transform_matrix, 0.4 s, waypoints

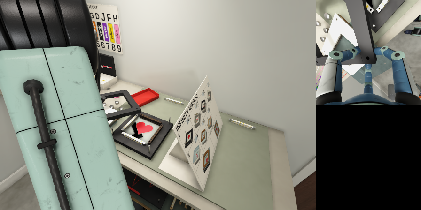R 485 216 983, 24 -14 -96, -90 35 -28, 34, tips 0 -28 147, 21 12 145, -20 12 145. Base. Camera -11 -26 1445, 79 -7 -61, -7 -100 3
matrix: -0.373 -0.896 0.241 0.485 -0.927 0.349 -0.138 0.216 0.039 -0.275 -0.961 0.983; gripper: 0.034; thumb: 0.000 -0.028 0.147; index: 0.021 0.012 0.145; middle: -0.020 0.012 0.145
base: 0.000 0.000 0.000

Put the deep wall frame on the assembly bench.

matrix: -0.054 -0.951 0.305 0.480 -0.997 0.037 -0.060 0.239 0.046 -0.308 -0.950 0.965; gripper: 0.019; thumb: 0.000 0.009 0.125; index: -0.016 -0.012 0.116; middle: 0.017 -0.012 0.116
